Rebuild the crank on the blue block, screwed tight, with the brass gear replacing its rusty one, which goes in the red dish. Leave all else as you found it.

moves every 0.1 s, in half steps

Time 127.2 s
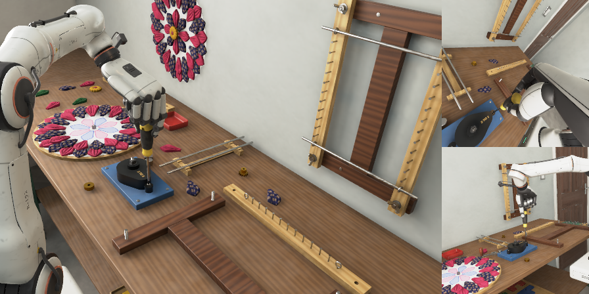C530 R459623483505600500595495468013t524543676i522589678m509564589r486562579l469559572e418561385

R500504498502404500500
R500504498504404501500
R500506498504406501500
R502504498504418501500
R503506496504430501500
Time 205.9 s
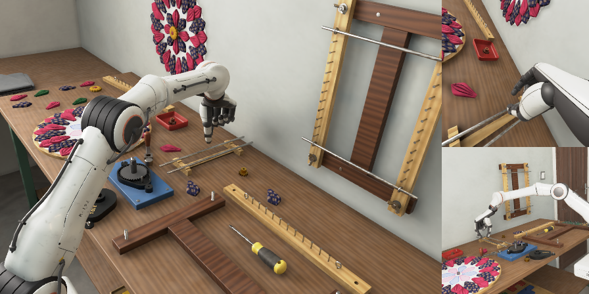C530 R500664552500600499518501598014t521542677i526591678m505562606r486557594l470555584e452592427

R528496462m499500500
R537494453i500501500
R535496453i501501500
R538496451m499500500
R537496453
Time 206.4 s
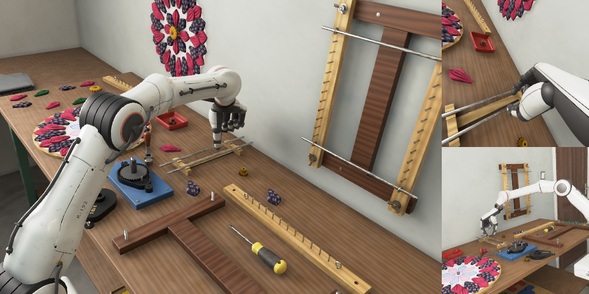C530 R509663541500600500518500598015t521541677i528591678m504562606r486557594l470555584e454586420

R537496453i500501500
R535496453i500501500m499500500
R535496453
R537496453i501501500m499500500
R537496453m499500499
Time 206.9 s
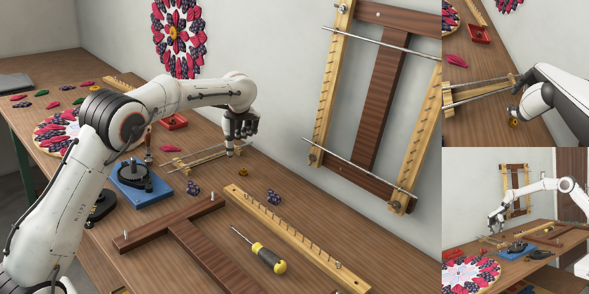C530 R518663530500600500518500598015t521541677i528592678m504562606r486558594l470555584e456583413

R535498455m498500499
R533496458
R528496464m499500500
R518496474i501500500m499500500
R506498489
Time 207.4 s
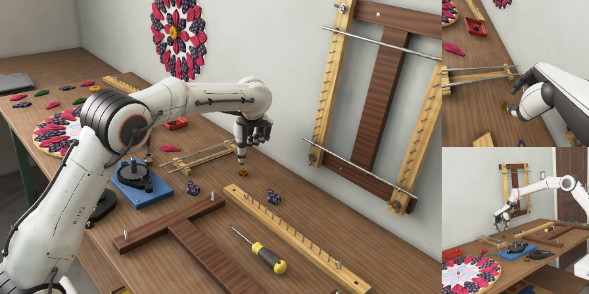C530 R527662519500600500518500598015t521541677i530592678m502562605r486558594l470555584e458581409

hold
Rm499500500
hold
hold
R495514491
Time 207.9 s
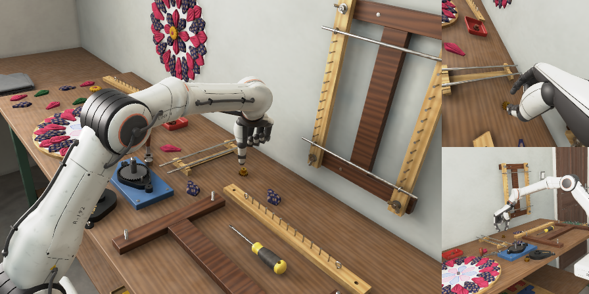C530 R527663519500600499518501598015t521541677i531592678m501562605r486558594l470555584e458581409

R490530484
R492536485
R496532489
R497530495
R498526498
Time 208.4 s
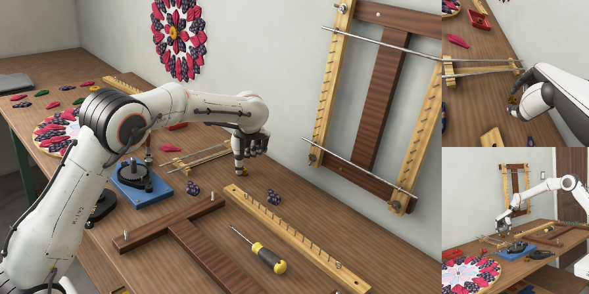C530 R525672516500600499518501598015t521541677i531592678m501562605r486558594l470555584e458580408

R500514498
hold
Rr499499500
hold
R498498498t500503500i498504500
Rt500506500i498502500
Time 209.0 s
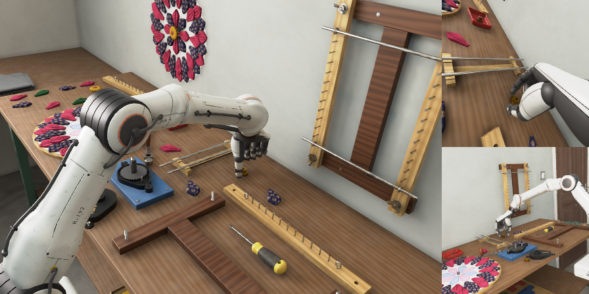C530 R525674516500600499518501598014t521543677i531594678m501562605r485557594l469555584e458581409

hold
Rt500505500i499501500
Rt500505500
Rt500504500
Rt500504500i499505500
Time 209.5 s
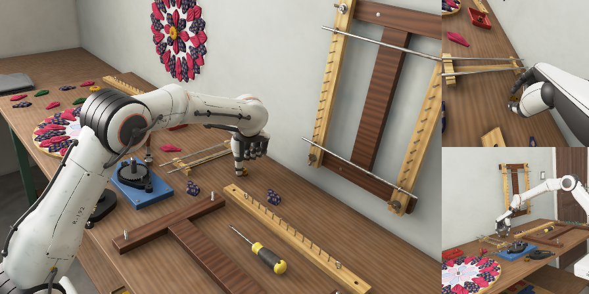C530 R525674516500600499518501598007t521551677i530596678m501562605r485557594l469555584e458581409

Rt500504500i499505500
Rt500504500i499505500
Rt500504500i499505500
Rt500504500i499505500
Rt500504500i499505500
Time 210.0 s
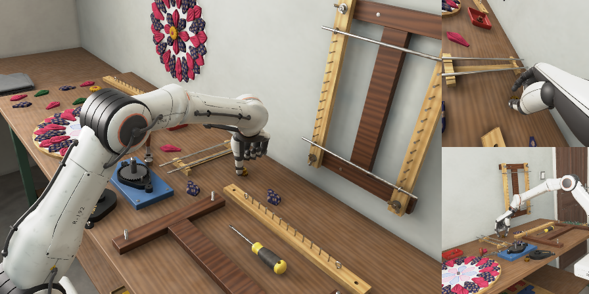C530 R525674516500600499518501598006t522557677i530606678m501562605r485557594l469555584e458581409

Rt500500499
Rt500504498i500496499m500500498r500500498l501500499
Rt500502500i499499500m500500501r501500500l501500500
Rt500500501i499499500m500500501
Rt500500501r500500501
hold
Ri499499500
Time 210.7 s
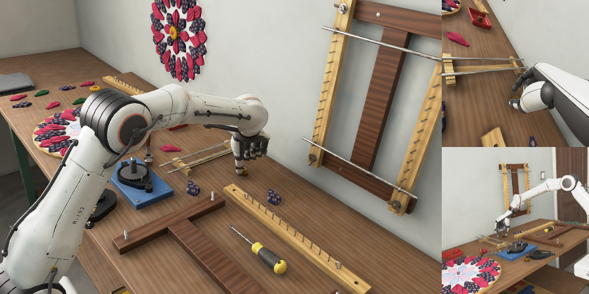C530 R525674516500600499518501598004t522559677i529607678m501561605r485557594l470555584e458581409

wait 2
Ri499499500
Rt500503499i499500500m500500499r500500499
Rt501508497i500494499m500500496r500501496l500501497
Rt500499500i499499500m500501500r499500500l500500501
Rt499497501i498499500r500500502l500500501
Ri498500500r500500502
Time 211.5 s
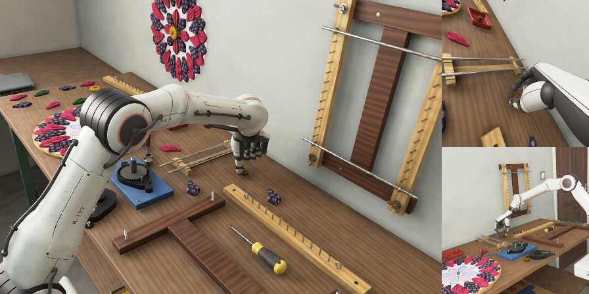C530 R525674516500600499518501598003t521560677i528607678m501562604r485557594l469555584e458581409

Ri499499500
Rm500500501l501500500
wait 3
Rt500503499
Rt501508497i500493499m500500497r500500496l501501497
Rt501513495i500488498m500499495l501501496
Rt501510496i500489498m500499495r501500496l501501496
Rt501506498i500493499m500499495r501501496l501501497
Rt500503499m500500495r500501496l501501497
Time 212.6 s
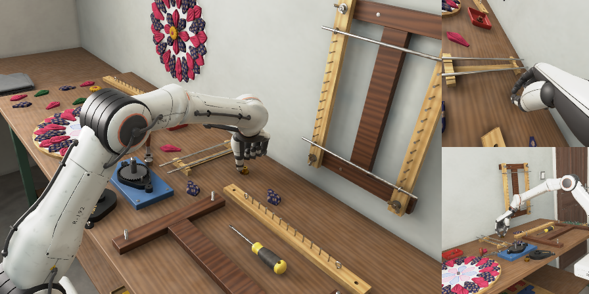C530 R525674516500600499518501598000t523572672i528596676m502560599r485557589l470557580e458581409

Ri499498500m500500495r500501496l500501497
Ri499498500m500500495r500501496l500501497
Rt500501500i498498500r500501496l500501497
Ri498498499m500501497r500501496l500501497
Ri498497499r500501497l500501497
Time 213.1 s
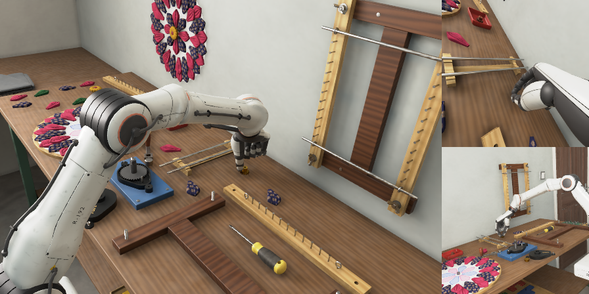C530 R525674516500600499518501598000t522574672i526592676m502561592r486559582l469559574e458581409

Rt499486505i498503502m499501514r500498512l501497511
Ri498504502
Ri498501501l501498509
Ri499496500
Ri499496499
hold
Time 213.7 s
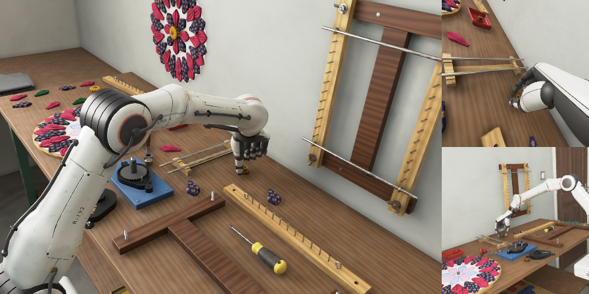C530 R525674516500600499518501598000t521560677i526602678m501559602r485557594l470556585e458581409

hold
Ri498497500m499503503
Rt500501499i499500499
Rt500507497i499494498m500502500r500500498l501500498
Rt501512496i500488498m500501497r499500496l501500496
R500494498t501512496i500487498m500499495r499500496
R500480498t501507497m500499495r499500496l501501496
R496466497i499493499m501500496r500501496l501501496
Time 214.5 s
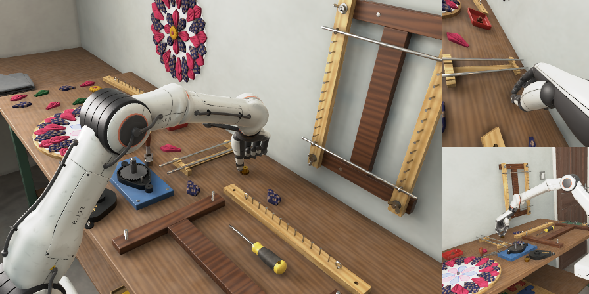C530 R525672516500600499518501598000t523573672i527593676m501559597r485557589l470556581e458580408

R485464494500502500500t500501500m500500496r500501496
R472470488500506500500m500501497r500501496l500501497
R458482484500510500500i500496499m500501498r500501496l500501497
R448488482500512500500t499487505i498506502m499502510r500499509l501498507
R444492479500512500500t499487504i498504502m499502513
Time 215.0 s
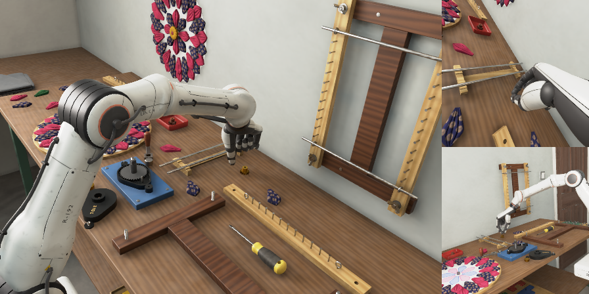C530 R517666514500600500525500597000t522570674i526592677m502559595r485557586l469557578e451574403

R444490479500512500500
R444490479498514500500
R442490479498514500500i499495499
R444492479500512500500
R444492479500512502500i499495499
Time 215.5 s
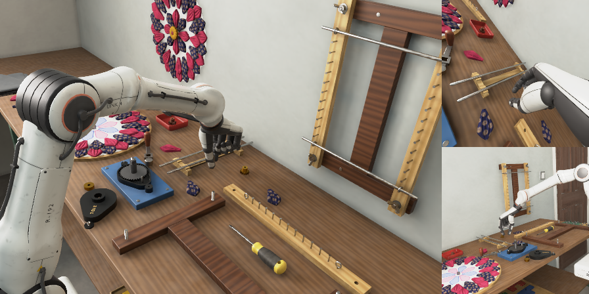C530 R501664509500600500537500593000t521560676i526600679m501559602r485557594l470555584e439567394

R446492480498512502500i499496499
R444490479498512500500t500501499i499498499m500503503
R444490479498512500500t501506497i500493498m500503500r500501497l501501498
R446490480500512500500t501511496i500487497m500501497r500500496l501500496
R446492480500512502500t501510496i500487497m500499495r500500496l501501496
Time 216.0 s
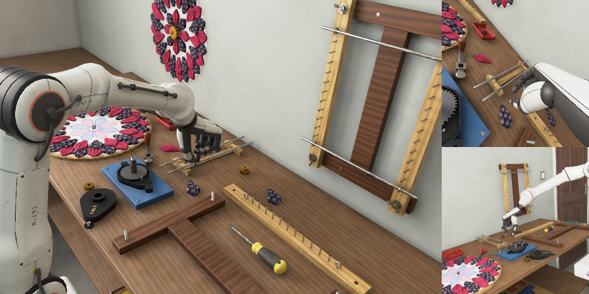C530 R488662504500600500547500588000t522564674i527598677m501560601r485557592l470556583e431563385

R446492480498512502500i500490498m500499495r499500496l501501496
R444492481498512502500t500502499m500500496r499501496l501501497
R444492481498512502500i499497500m500501497r500501496l501501497
R444492479498512500500t499494502i498504501m500500495r500501496l500501497
R444490479500512500500t499491504i498509502m500501497r500501496l500501497
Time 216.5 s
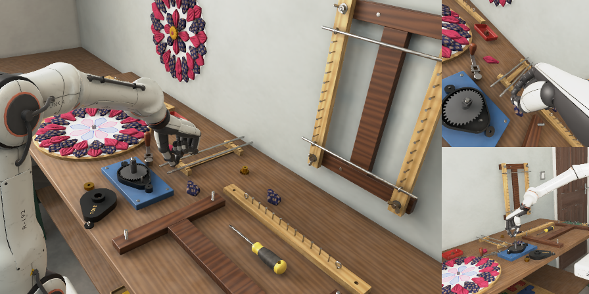C530 R472660499500600500558500582000t522570672i526590676m502559593r485558585l469558577e425561376

R442492479500512502500t500494503i499505501m500503500r500502497
R444492479498512502500t501504499i500496499m500504501
R444492479498512502500t501510496i500490498m500503500r500502498l501500499
R446494480498512502500m499502498r500501498l500500499
R456500483498510502500r500501498l500501498
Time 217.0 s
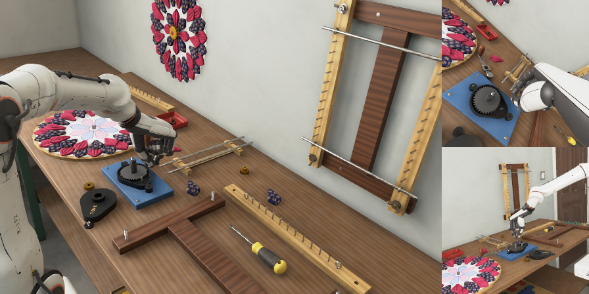C530 R456658494500600500567500574000t522571672i526590676m502563591r485560581l468559574e422561368

R466508487498508502500i499496499m500501499r500501498
R481510493t499495502i498503500m500501497r500501497l500501497
R494506497t499491504i498507502m500501499r500501498l500500499
Rt500494502i499505501m499499504r500499502l501499502
Rt501504499i500496499r500498504l501498504
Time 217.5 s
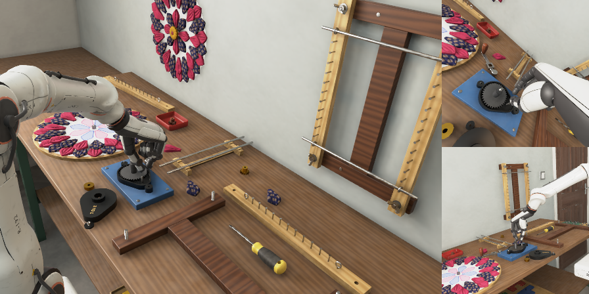C530 R452660492500600499570501571000t521564675i524595677m502564589r485561580l467559572e421561368

Rt501510496i500489497m500500502r500499502l501499502
R500500498i500490498m500501500r500501499l500501499
Rm500501499r500501498
Rt500501500i499495499m500501499r501501498l500501498
Rt500494503i499502501m500501497r501501497l500502497
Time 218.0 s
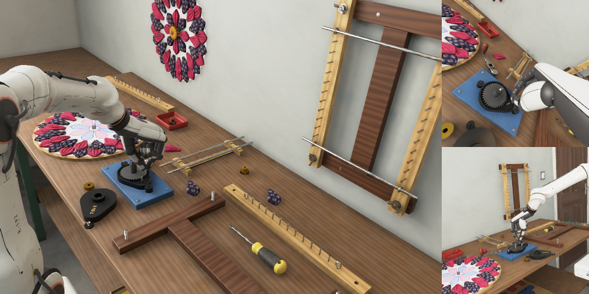C530 R452660492500600499570501572000t522572672i524590676m501563589r484560580l467559573e421561368

Rt499491503i498506501m500501500r500501499l501500500
Rt500496501i499501500m499499505r500499503l502498503
Rt499493502i498500501m499498518r501496515l502495514
R500498490502490500500i499499501r501496514
R497498479502478500500i499497500
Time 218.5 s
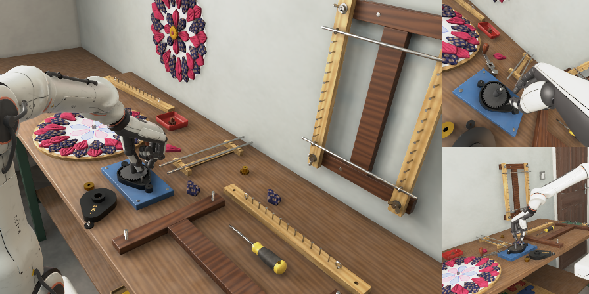C530 R451660492500600499568501574000t521561676i523602679m501558599r486557591l469555583e421561367

R497498481502480500500r500500503
R499500492500492500500i498493499m501504505
R500506498i498494499m501504505r499500500
R500508498t501502499i499494499m501504504l501500499
R500512498t501508497i500487497m501503500r499501496l501501496
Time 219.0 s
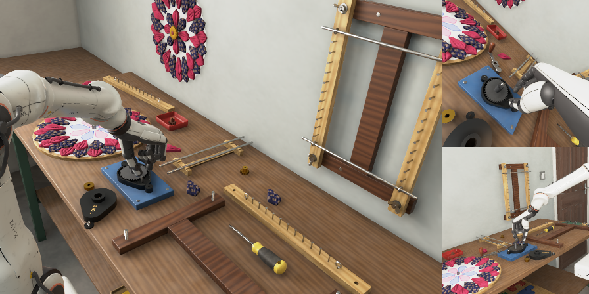C530 R451661489500600499561501579000t521561676i523604678m501558601r485557594l469555585e421561364

R500514498t502512495i501482496m501501498r500500496l502501496
R500512498500504500500m501500496r500500496l502501496
R500508498500510500500t500505498i500489498m500501497r500501496l501501496
R500508498500500500500t500501500m500501497r500501496
R502506498500484500500m500502498r500501496l500501497
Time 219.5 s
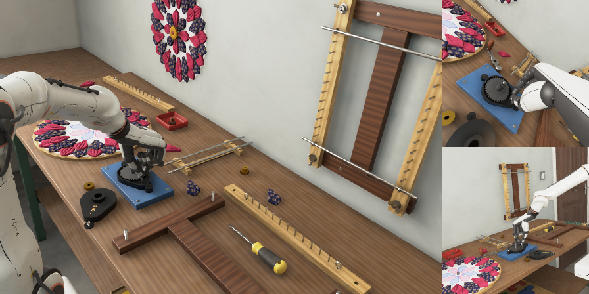C530 R451664489500600499563501578000t523572672i524590675m502559594r485558587l469557578e421561366

R502506498t500500501i499498500m500502498r500501496l500501497
R500510498500502500500t500502500i500496500m500502498r500501496l500501497
R500512498500508500500i500495499m500502498r500501496l501501497
Rt500502500i500494499m500502499l500501497
Rt500503499m500502499r499502498
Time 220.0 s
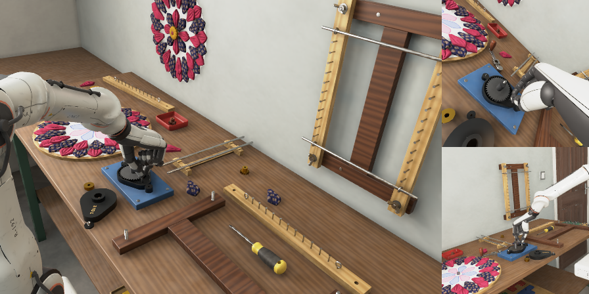C530 R451664489500600500561500579000t522572672i524590676m503561589r485559581l469559573e421561365

Rm500503500r499502498
Ri500494498m500502500r500502499
hold
Rt501502499
R503512496500492500500i500495499
R503512496500478500500
R505512497498470502500m501501501
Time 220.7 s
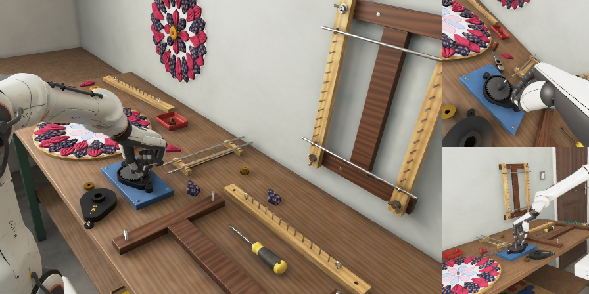C530 R451664489500600500555500584000t522573672i524590676m503563588r485561580l468560572e421561364

R505510497498468502500t500501500
R504510499500486500500t500502500
R502510498500510500500
R500512498498526502500t500502499
R498512498498532502500r500500499
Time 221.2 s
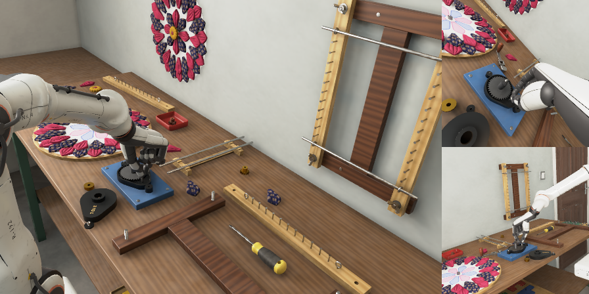C530 R451664489500600500551500586000t522573672i524590676m504564588r485561580l468560572e421561364

R500512498498534500500i500495499m501500501
R500512498498534500500r501500500l499500500
R498512498498534500500l499500500
R500512500498532500500l501500500
R500510500498516500500
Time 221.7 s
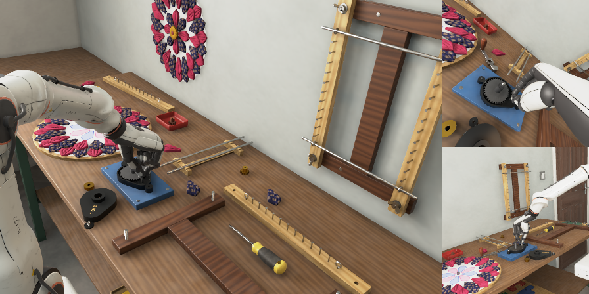C530 R450664489499600501573500568000t522573671i523590676m505563588r486561579l467560572e421561368

R502510498498490500500m501501500r499501500
R503510496498472500500
R503512494498468500500t501501499
R505510497500476500500
Ri501496499
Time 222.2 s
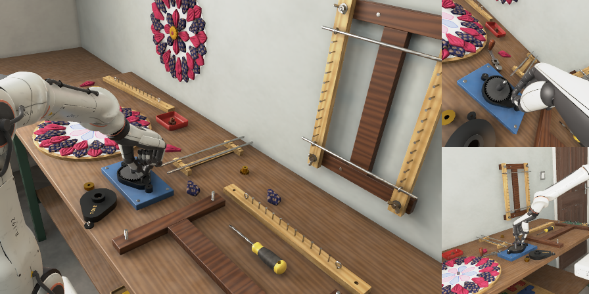C530 R451664489500600500562500579000t522572671i523589676m506564588r485562579l468560572e421561366

Rm501500501
Ri500496499
hold
Rt500499500i500497499l499500500
Rt500488503i500501501m500499503r501498503l500499502
Rt499471505i499507502m500498512r501495507l500498505
Rt499462505i498510502m500499509r501497512l502497511
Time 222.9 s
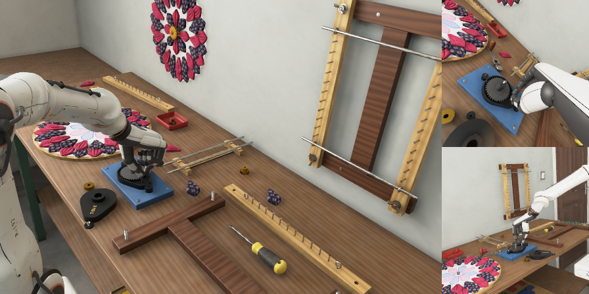C530 R451665490500600500561500579000t522562673i523593677m507562593r486559583l467558575e421561365

Rt499469503m500500506r500499509
Rt500487500m500500503r499500506l501499505
Rt500497500m500500503l500500502
Rt500501501m500500503l501499501
R500496498m500500503r500500501
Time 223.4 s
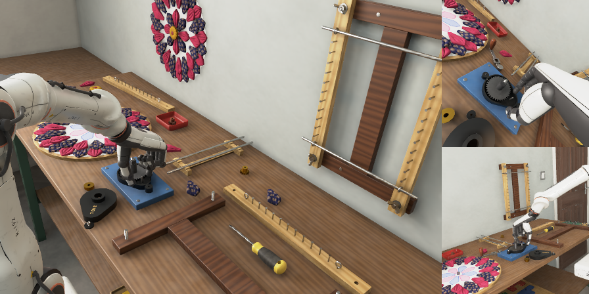C530 R451666489500600500561500579027t521533676i522601679m507561600r485557593l469556584e421561366

R500484498m500500503
R500474498500498500500m500500503
R500470498m500501503
R500474498
R500484498
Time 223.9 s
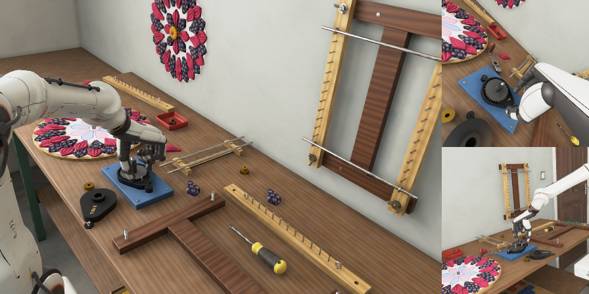C530 R451660489500600500561500579026t521534677i522601679m507560604r486557594l469555584e421561363

R500494498
Rm500501502
Rt500501500
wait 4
R502500500
hold
hold
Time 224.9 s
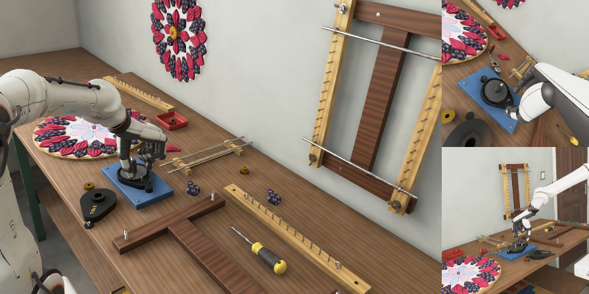C530 R451660489500600499561500579025t522535677i522601679m508561605r486557594l469555584e421561364

hold
R523500506t500504500i500496500
R546500515500502500500t500505500i500495500
R556502519t500505500i500495500
R558500519i500495500
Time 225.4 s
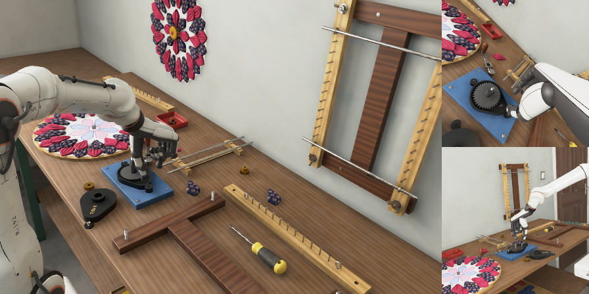C530 R460660493499600499561501579018t522540677i523597679m508561605r486557594l469555584e422561368

R558500517t500508498i501491498m500501499r500500499l501500499
R556500517t499500500i500498500m499501500r501500500l501500500
R556498519502502498500t500506498i500493498m499501499r500500499l501500499
R556500517t501514496i502486496m499500496r500500496l501501497
R556500517t500497501i500502501m498500501r500500501l500500501
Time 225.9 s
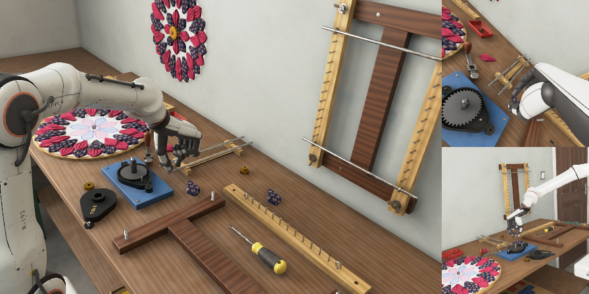C530 R476660498499600499562501579000t522552674i525584676m507561602r486557591l470556582e425562377

R556500517r500500502l500500502
R556500519502502498500i500509502
R556500519i501503500m499500501
R556500517m498500500
R558500517500502500500i501501500
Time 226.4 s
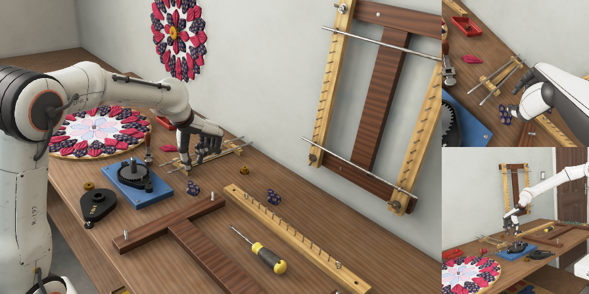C530 R491661504499600499562501578015t521541677i526593678m505562606r486557594l470555585e431563386

R558500517
R556500519m498500500
R556500517502502498500i500501500
R554500516i500501500
R554500516i500501500m498500500
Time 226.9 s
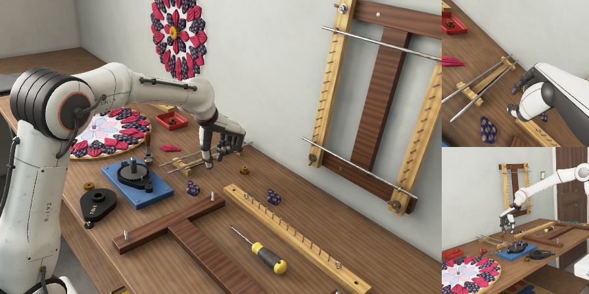C530 R506662509499600499563502577016t521541677i528593678m503562606r486557594l470555585e438567395

R554498516i501501501
R556498517m498500500
R556498519502502498500i500501500m498500500
R556500517i500500499m498500500
R554500516
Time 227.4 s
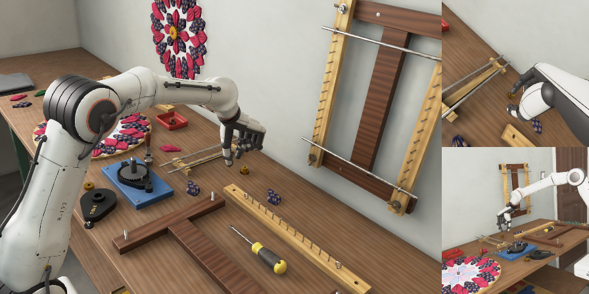C530 R522662514499600499564501577016t521541677i530593678m501561605r486557594l470555585e446572403

R550500516i500501500
R543500513
R527498506
R510496501
R500496500500502498500r499500500
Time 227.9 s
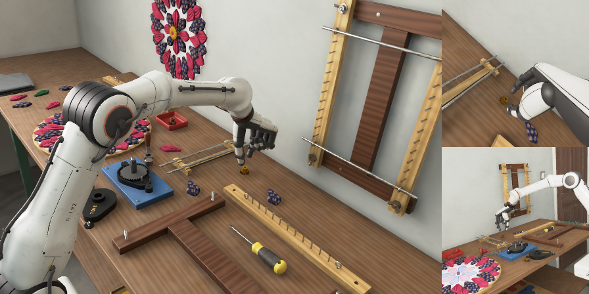C530 R530662517499600499564501577016t521541677i531594679m501561606r486557594l470555585e452577407

Ri500499500
hold
hold
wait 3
R499496496r499500500
hold
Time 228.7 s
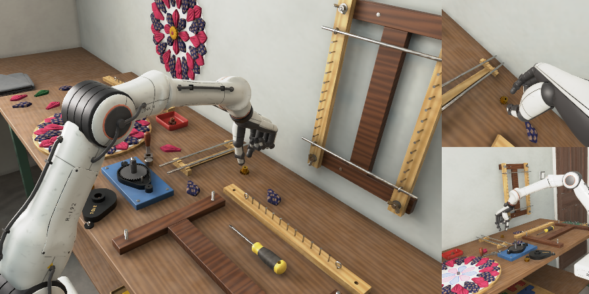C530 R530662517500600499565501576016t521541677i531594679m501561605r484557594l469556585e452577407

hold
Rr499500500
R500502500
R499514510
R499528518
R500536516
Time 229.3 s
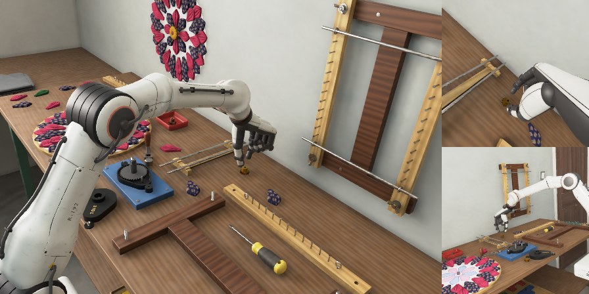C530 R530667520500600499565501576016t521541677i531594679m501561605r483557594l469556585e453578409

R499536508
R500532502
R500526500
R500516498
hold
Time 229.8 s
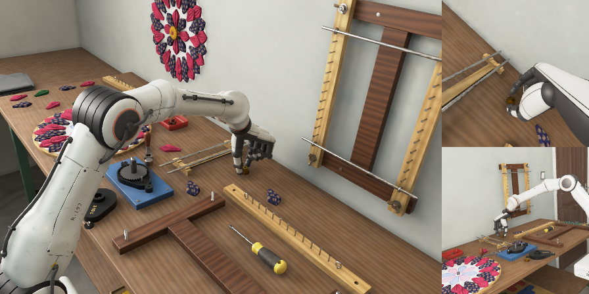C530 R530674521500600499565501576016t521541677i531594679m501561605r483557594l469556585e454581412

hold
hold
Rt500503500i498502500m500501500r501500500
Rt500506500i498500500
hold
Rt500505500
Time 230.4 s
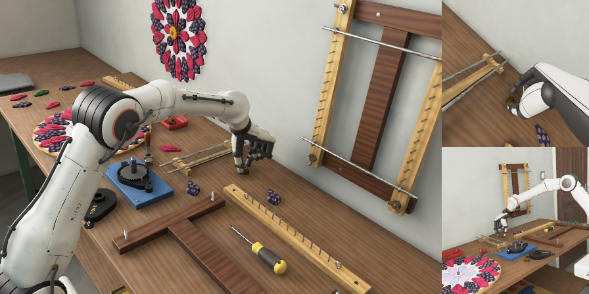C530 R530674521500600499565501576011t521546677i531595679m501562605r484557594l469556585e454580412

Rt500505500
Rt500505500
Rt500505500i499504500
Rt500505500
Rt500505499i499504499
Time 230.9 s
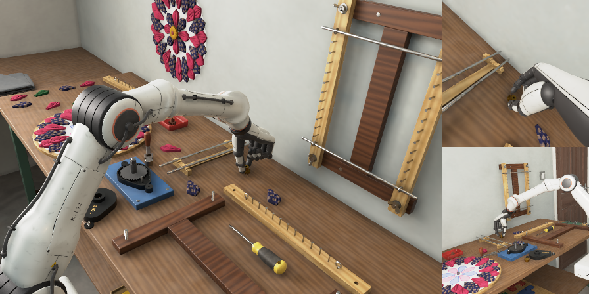C530 R530674521500600499565501576005t522554677i531599679m501562605r484557594l469556585e454580412

Rt500505499i499503499
Rt500504500i499505500
Ri499506500
Rt500503500i499505500
Rt500501499i500500499r500500499l501500499
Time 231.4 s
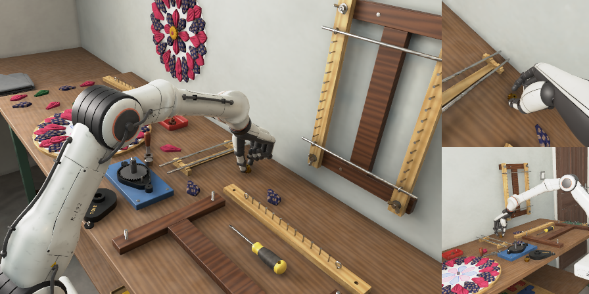C530 R530674521500600499565501576004t522559677i530607678m501562605r484557594l469556585e454580412

Rt500505497i500493499m500500497r500500496l501500497
Rt501510496i501487498m500499495r500500496l501501496
Rt501510496i501488498m500499495r500500496l502501496
Ri500493499m500499495r500501496l502501496
Rt500502499i497499500m502499495r500501496l501501497
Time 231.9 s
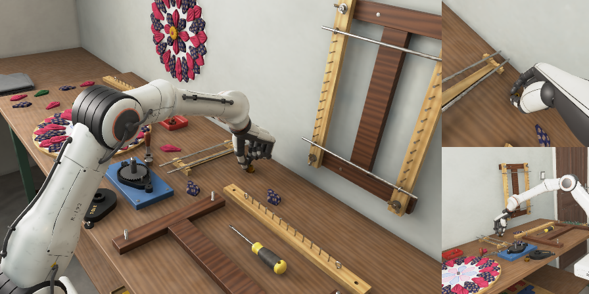C530 R530674521500600499565501576000t523569672i531593676m501561599r485558588l470557579e454580412

Rt499497501i496503501m503500495r500501496l500501497
Rt499494503i496506501m503500495r500501496l500501497
Rt500497502i497503501m503500496r500501496l500501497
R498494498t500501500i498499500m502501497r500501496l500501497
R496480497t501505499i499495499m502502498r500501497l500501497
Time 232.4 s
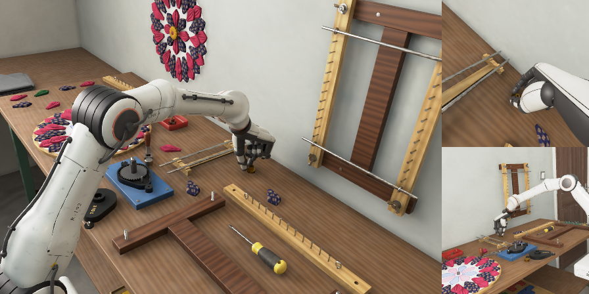C530 R529673521500600499565501576000t522566674i525597677m506561592r485559582l468559574e454580412

R493466495t501506498i499494498m502502498r500502498
R474468488t500507498i499493499m501502498r500502498l501500499
R474484488500502500500t498489503i497507502m501500506r500499505l502497505
Rt499489504i498504502m500499516r500497514l502496512
Ri498501501l501497511
